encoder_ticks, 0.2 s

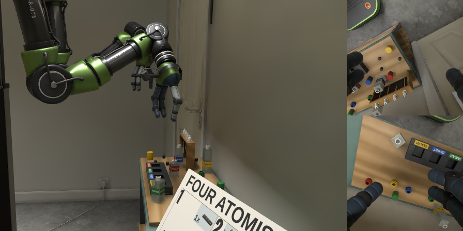R joints -23 4 115 -44 -111 -111, 462 -138 1096, 0 -1 -100, -41 91 -1, 54, tips 0 -36 146, 12 35 147, -12 35 147. L joints 11 -3 132 -27 -96 -147, 423 339 1141, 0 1 -100, 58 82 1, 99, tips 0 59 146, 12 -57 147, -12 -57 147. Torso joints 816. Base. Camera 330 -1088 1251, 16 97 -16, 99 -15 3
1786,2093,3356,1546,786,790,54,0,-36,146,12,35,147,-12,35,147,2173,2009,3550,1741,952,375,99,0,59,146,12,-57,147,-12,-57,147,816,0,0,2048

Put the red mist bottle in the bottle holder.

1721,2151,3217,1555,768,936,43,0,-28,144,12,29,146,-12,29,146,2173,2008,3550,1742,951,375,100,0,59,146,12,-58,147,-12,-58,147,816,0,0,2048
